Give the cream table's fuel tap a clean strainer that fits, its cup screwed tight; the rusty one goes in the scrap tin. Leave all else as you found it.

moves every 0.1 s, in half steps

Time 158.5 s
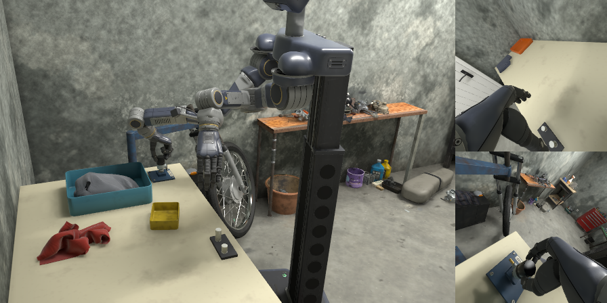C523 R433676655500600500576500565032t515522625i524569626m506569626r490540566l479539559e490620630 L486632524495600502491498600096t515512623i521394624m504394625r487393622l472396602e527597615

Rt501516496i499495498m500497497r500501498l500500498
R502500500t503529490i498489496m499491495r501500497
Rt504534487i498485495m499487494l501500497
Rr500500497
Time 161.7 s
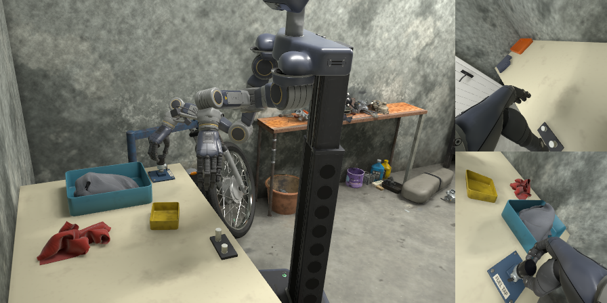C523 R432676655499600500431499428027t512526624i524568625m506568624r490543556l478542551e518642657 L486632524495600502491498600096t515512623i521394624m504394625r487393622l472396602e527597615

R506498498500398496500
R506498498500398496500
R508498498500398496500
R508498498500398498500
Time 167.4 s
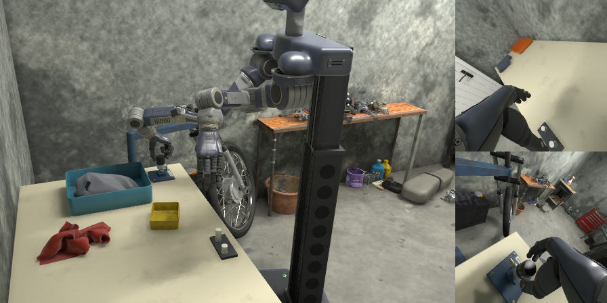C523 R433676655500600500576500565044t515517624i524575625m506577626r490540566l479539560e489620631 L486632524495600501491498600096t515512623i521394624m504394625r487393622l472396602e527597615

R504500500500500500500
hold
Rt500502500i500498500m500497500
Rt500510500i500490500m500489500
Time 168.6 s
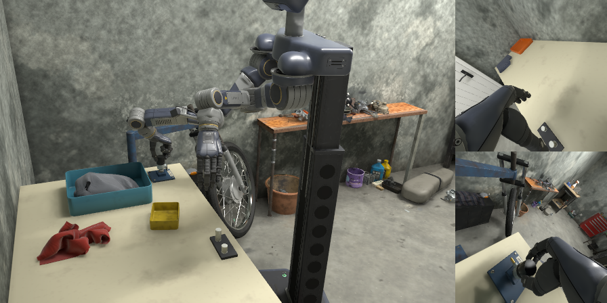C523 R433676655500600500569500572028t516525624i523568625m505567625r490540561l479540555e492622629 L486632524495600501491498600096t515512623i521394624m504394625r487393622l472396602e527597615

R504490500500434502500r500500497l500500498
R504490500502418502500m500490496l500500498
R504490500502408502500
R502490500500404500500t501528491r499501498l500501498
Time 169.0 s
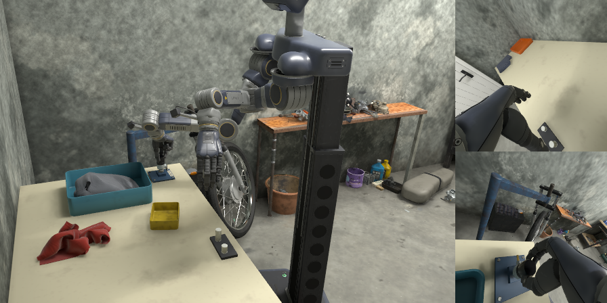C523 R433676655500600500516500599028t516525624i523568625m506567625r491540559l479540553e507634631 L486632524495600502491498600096t515512623i521394624m504394625r487393622l472396602e527597615

R502492500500402500500
R502492500500400502500
R502490498500400502500t499527491r500501499l500501499
R502490498500402502500
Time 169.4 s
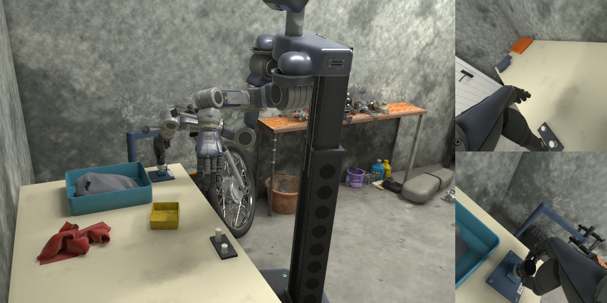C523 R433675655501600500444501583028t517526624i524569625m506567625r490541557l478541551e524643641 L486632524495600502491498600096t515512623i521394624m504394625r487393622l472396602e527597615

R502492498500402502500
R502492498498402502500t499525492r500502499
R504490498498404502500
R502490498498406502500e501500520
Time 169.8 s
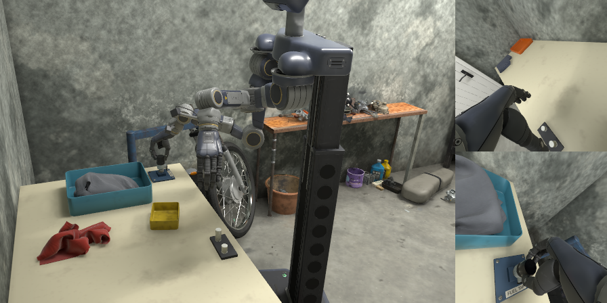C523 R433675655501600500403501523028t515527624i524570625m506569625r490543556l478542551e533646648 L486632524495600501491498600096t515512623i521394624m504394625r487393622l472396602e527597615

R502492498498406502500e479498519
R502492498498404502500
R502490498498402500500
R502490498498402500500
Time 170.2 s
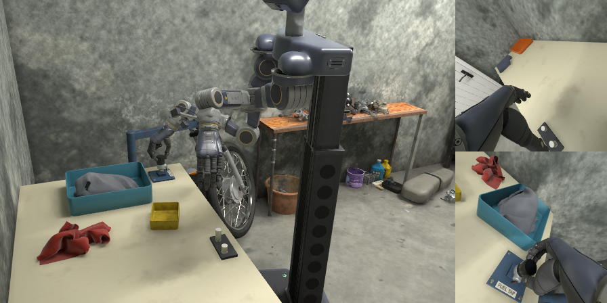C523 R433675655501600501412501452028t514527624i524569625m506569625r490543556l478542551e526645651 L486632524495600501491498600096t515512623i521394624m504394625r487393622l472396602e527597615

R502492498498402500500
R504490498498402500500
R504490498498400500500
R502490498498400500500
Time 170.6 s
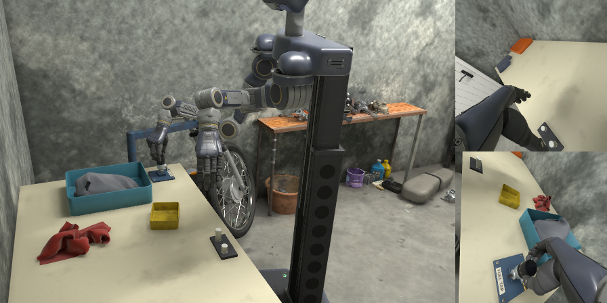C523 R433675655500600500469500405028t512526624i523569625m506569625r490543556l478542551e508638657 L486632524495600501491498600096t515512623i521394624m504394625r487393622l472396602e527597615

R504490498500402500500
R504490496500402500500t504524492
R504490496500402500500
R504490498500410500500i499487497
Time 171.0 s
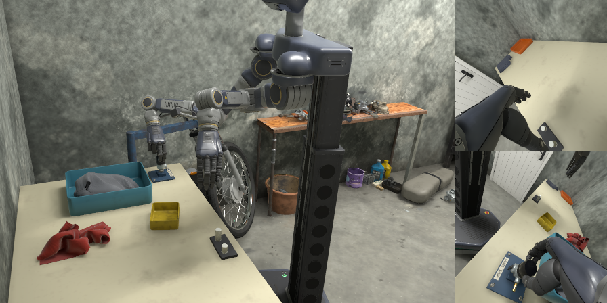C523 R433675655500600500543500410028t513525624i523568625m506568625r490543556l478542551e492626663 L486632524495600501491498600096t515512623i521394624m504394625r487393622l472396602e527597615

R504490498500424500500
R506490498500448500500
R506490498500476500500t503524492i498488496m500490496
Rt503523493m500490497
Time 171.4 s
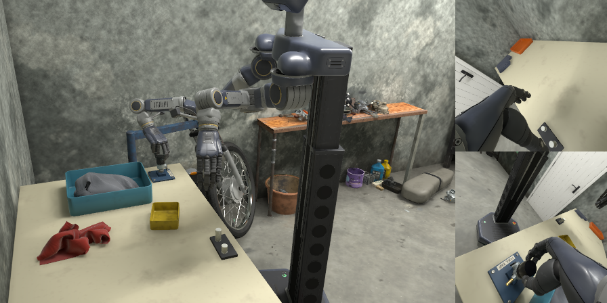C523 R433675655500600500575500434028t513525624i524567625m506568625r490543556l478542551e484619663 L486632524495600501491498600096t515512623i521394624m504394625r487393622l472396602e527597615

Ri498489497m500491497
Rt503523493
R504494498t502512497i499495498m500495498
R504498498500504502500t501500500i500499500m500500499
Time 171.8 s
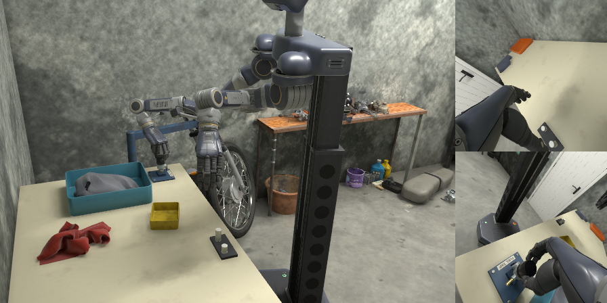C523 R433675655501600500575499434029t513524624i524568625m506568625r490543556l478542551e484618663 L486632524495600501491498600096t515512623i521394624m504394625r487393622l472396602e528597615

R504500498t500498500i500501500m500501500
R504500498500504500500t500498500i500502500m500503500
R504500498500518500500t500497500i500504500m500504500
R502500498500544500500t501493500i500507500m500507500r500499502l500499501
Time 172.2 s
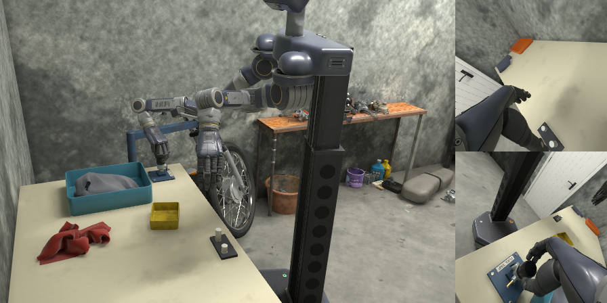C523 R433675655500600500567500426036t513520625i524571625m506572625r490543556l478542551e485620664 L486632524495600502491498600096t515512623i521394624m504394625r487393622l472396602e527597615

R502500498502568500500t502494500m500505500r500496503l501497503
R502498498502588500500t502498500r500499505l500499504
R504498500500598500500r500499504l500499503
R504498500500602502500r500501505l500501504
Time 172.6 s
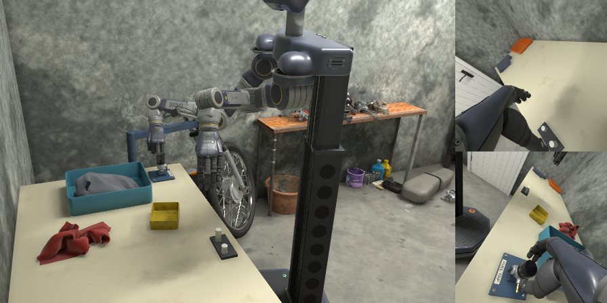C523 R433675655500600500516500401044t515517625i524576625m506576625r490541560l478540555e497631662 L486632524495600501491498600096t515512623i521394624m504394625r487393622l472396602e527597615

R502500498500602500500l501499504
R502500496500602500500r500500503l501499504
R502498498500602500500m501500500r500500502
R502498498500602500500
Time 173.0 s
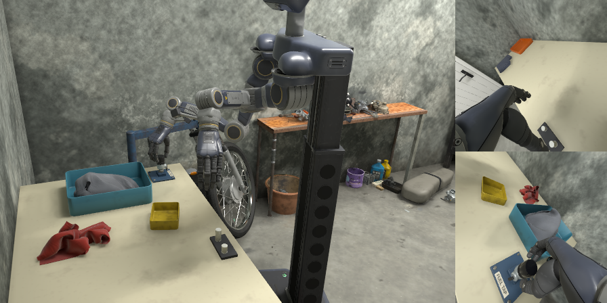C523 R433676655500600500433500426044t515517625i524576625m506576625r490541565l479539559e516642655 L486632524495600501491498600096t515512623i521394624m504394625r487393622l472396602e527597615

R502498498500600500500r500499501
R502498498500598500500
R502498498500598500500e555508480
R500498496500598502500e537504473
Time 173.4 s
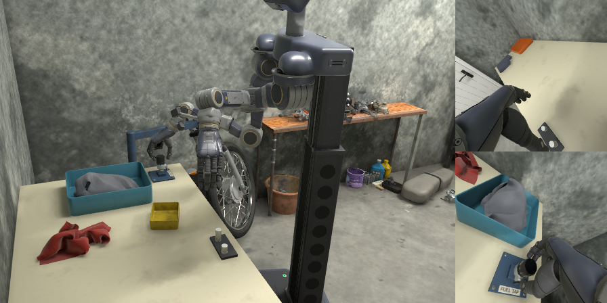C523 R433676655501600500401501483044t515517625i524576625m507576625r490540566l479539560e531646650 L486632524495600501491498600096t515512623i521394624m504394625r487393622l472396602e527597615

R500498498502598500500e515500466
R502498498500600500500
R502500496500602500500e473490459
R502500498500604498500
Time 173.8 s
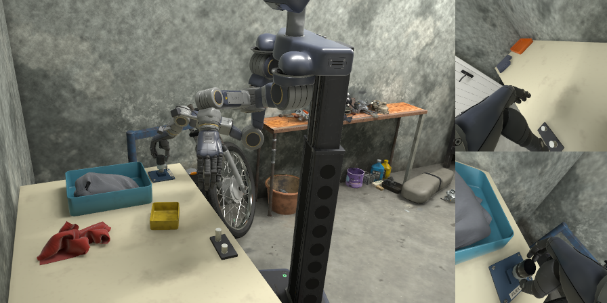C523 R433675655500600500423500564044t515517625i524576625m507576625r490540566l479539560e531645643 L486632524495600501491498600096t515512623i521394624m504394625r487393622l472396602e527597615

R502500496500604498500
R502500496500604498500
R502498496500604498500
R502498498500604498500
